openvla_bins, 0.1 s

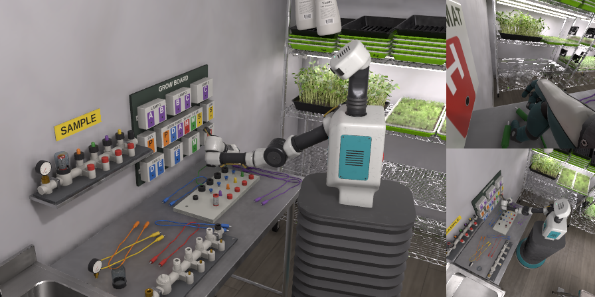R 20 51 2280, -12 58 81, 88 -32 36, 36, tips 16 13 114, 15 84 116, 6 43 74, -10 40 66, -22 39 60. Base. Camera 975, 0 -92 -40

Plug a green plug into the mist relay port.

125 128 129 128 128 128 114 128 128 128 128 128 128 128 128 128 128 128 128 128 128 128 128 128 128
